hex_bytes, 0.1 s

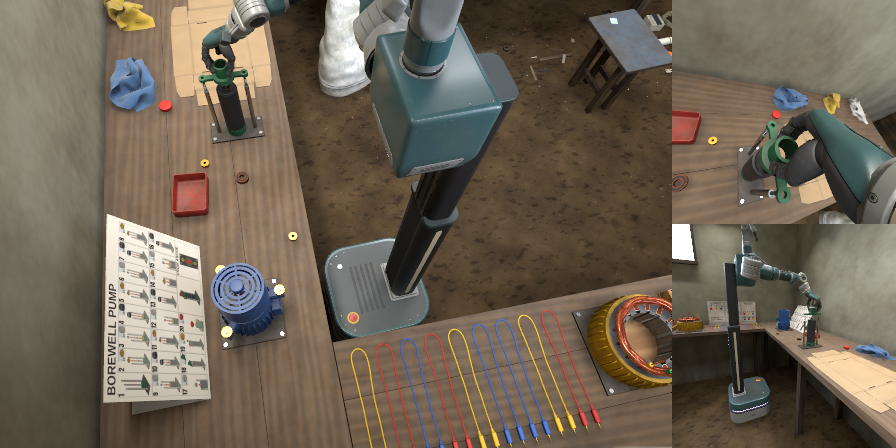R -291 965 932, -3 98 -17, -93 3 36, 31, tips 17 23 125, 23 69 125, 6 70 124, -10 43 56, -22 42 51. Base. Camera 2036, 2 90 43, 100 -3 0

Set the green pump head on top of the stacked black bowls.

8057F8814800800800D3F800800800800800800800800800800800800800800800800800800
